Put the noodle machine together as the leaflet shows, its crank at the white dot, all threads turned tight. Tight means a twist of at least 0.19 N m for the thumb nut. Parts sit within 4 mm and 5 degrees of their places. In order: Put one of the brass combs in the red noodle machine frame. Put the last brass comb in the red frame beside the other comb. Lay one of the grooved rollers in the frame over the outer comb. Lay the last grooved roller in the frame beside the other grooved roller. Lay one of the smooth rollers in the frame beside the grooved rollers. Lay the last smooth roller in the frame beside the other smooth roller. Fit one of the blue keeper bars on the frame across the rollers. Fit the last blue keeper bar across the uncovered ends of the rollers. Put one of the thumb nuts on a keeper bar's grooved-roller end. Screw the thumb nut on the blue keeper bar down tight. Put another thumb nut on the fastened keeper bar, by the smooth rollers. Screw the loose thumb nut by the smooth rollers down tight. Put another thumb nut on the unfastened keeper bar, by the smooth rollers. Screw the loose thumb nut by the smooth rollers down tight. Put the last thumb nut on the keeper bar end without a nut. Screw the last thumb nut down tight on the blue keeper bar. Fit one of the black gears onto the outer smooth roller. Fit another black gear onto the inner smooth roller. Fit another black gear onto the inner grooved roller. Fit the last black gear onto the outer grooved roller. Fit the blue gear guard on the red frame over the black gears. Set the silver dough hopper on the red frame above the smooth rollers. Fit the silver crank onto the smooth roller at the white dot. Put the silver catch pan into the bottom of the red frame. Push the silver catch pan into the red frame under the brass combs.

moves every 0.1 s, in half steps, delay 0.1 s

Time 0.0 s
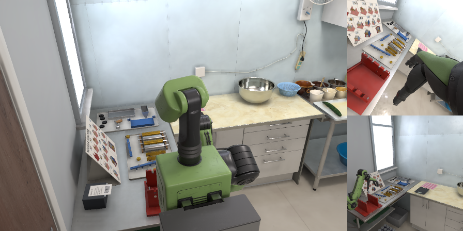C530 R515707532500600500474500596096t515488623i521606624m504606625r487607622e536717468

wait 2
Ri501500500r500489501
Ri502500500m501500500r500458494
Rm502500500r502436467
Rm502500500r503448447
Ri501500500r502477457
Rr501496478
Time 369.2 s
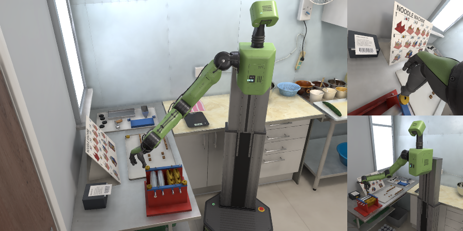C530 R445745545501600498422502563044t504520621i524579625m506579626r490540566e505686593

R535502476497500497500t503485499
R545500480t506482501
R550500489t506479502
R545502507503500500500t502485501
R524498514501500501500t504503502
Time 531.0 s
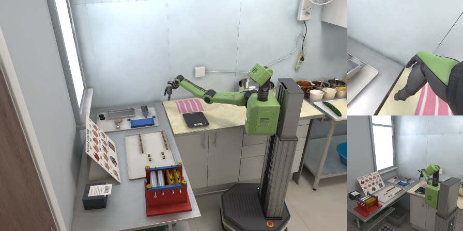C530 R469761790469594488465500594059t515496624i515597625m507544574r490540566e552738738

B554501518
B560501520
R497500500 B564501522
B568501523
B569502524
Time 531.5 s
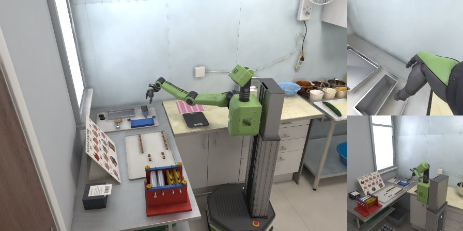C530 R427761776470594486458500591059t515496624i515597625m507544574r490540566e512738731

B569502524
R500500497 B568502522
B566501521
B561501520
B556501519
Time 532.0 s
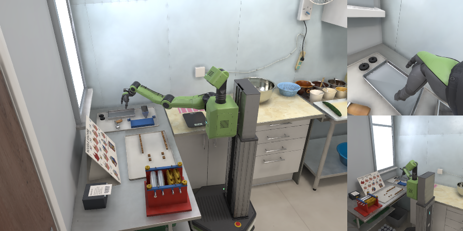C530 R380761756472594483450500587059t515496624i515597625m507544574r490540566e470738719

R504496502 B550501517
B542501514
B533501511
B525500508
B515500503
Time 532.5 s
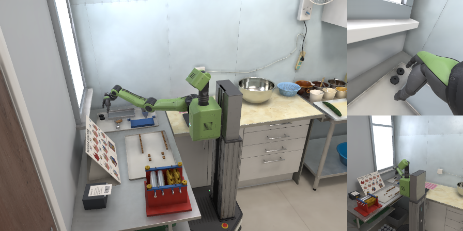C530 R350761740473595482445500584059t515496624i515597625m507544574r490540566e445739710

hold
hold
hold
hold
hold
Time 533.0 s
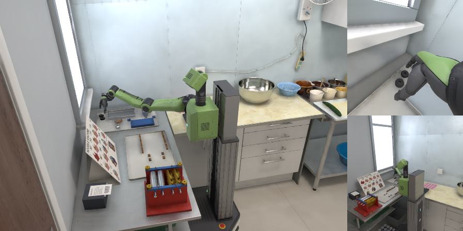C530 R348761740473594482445500584059t515496624i515597625m507544574r490540566e444738709

hold
hold
R499512499
R497528497
R496544496501500499500
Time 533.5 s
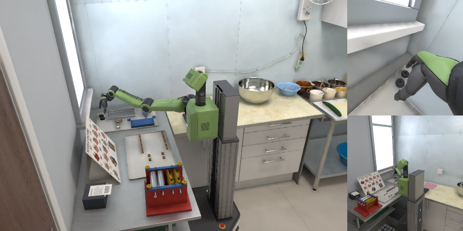C530 R348763739473595482445500584059t515496624i515597625m507544574r490540566e444740709

R496550498
R499542499
R499530499
R499516499
hold
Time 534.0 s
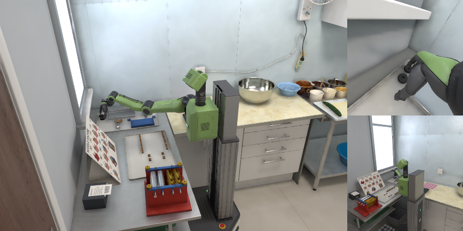C530 R347773739473595482445500584059t515496624i515597625m507544574r490540566e445743708

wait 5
R501498501
hold
hold
hold
R500510497
R502520496499500499500
R502526496500500497500
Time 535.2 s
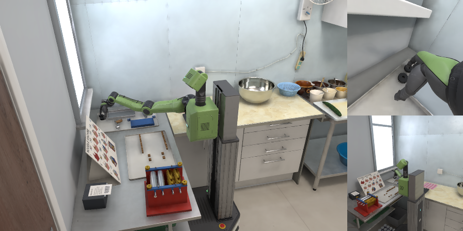C530 R347775739473595483445500584059t515496624i515597625m507544574r490540566e445744708

R501524499
R501524499
R501520499
R501520499
hold
